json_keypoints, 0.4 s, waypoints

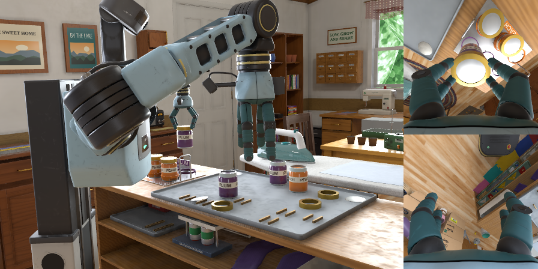R 368 -329 315, 0 0 -100, 0 100 0, 112, tips 19 -66 131, 19 66 131, -19 66 131, -19 -66 131. L 181 729 230, 1 0 -100, -99 14 -1, 54, tips 19 36 130, 19 -35 131, -19 -36 131, -19 36 131. Base. Camera 284 -1063 445, -2 99 -14, 100 1 -4
{"right": {"points": [368.1, -329.3, 435.4, 368.1, -395.2, 315.4, 368.2, -263.5, 315.4], "thumb": [18.6, -65.9, 131.1], "index": [18.6, 65.8, 131.2], "middle": [-18.6, 65.7, 131.2], "ring": [-18.6, -65.7, 131.2]}, "left": {"points": [180.0, 729.0, 350.2, 143.8, 734.5, 230.0, 217.6, 724.1, 230.4], "thumb": [19.0, 35.6, 130.4], "index": [18.6, -35.1, 130.8], "middle": [-18.6, -36.0, 130.7], "ring": [-18.6, 35.6, 130.8]}, "base": [0.0, 0.0, 0.000]}

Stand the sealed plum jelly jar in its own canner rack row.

{"right": {"points": [368.0, -329.2, 435.4, 368.1, -395.0, 315.4, 368.1, -263.3, 315.5], "thumb": [18.6, -65.8, 131.2], "index": [18.6, 65.7, 131.2]}, "left": {"points": [185.6, 730.2, 285.6, 155.4, 734.9, 165.7, 214.6, 726.5, 165.4], "thumb": [18.3, 8.3, 123.3], "index": [18.6, 6.9, 115.0], "middle": [-18.6, 6.6, 115.0], "ring": [-18.6, -6.9, 115.0]}, "base": [0.0, -0.1, 0.000]}
